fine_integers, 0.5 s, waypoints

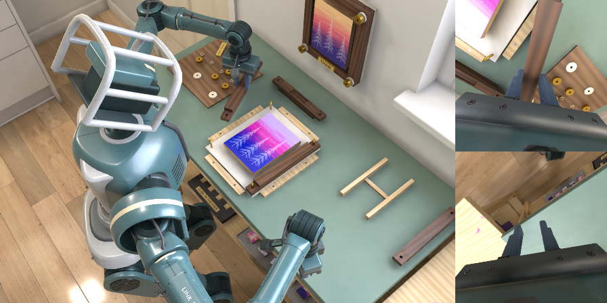R 366 -328 123, -1 1 -100, -2 100 1, 33. L 391 330 98, 0 0 -100, -78 63 0, 29. Base. Camera 158 -764 1261, 8 58 -81, 97 -24 -7
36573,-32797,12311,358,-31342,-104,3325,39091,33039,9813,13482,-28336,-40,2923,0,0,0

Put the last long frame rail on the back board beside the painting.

36572,-32799,12302,359,-31344,-113,3325,35016,22588,9822,6369,-30686,54,1991,6,-15,3
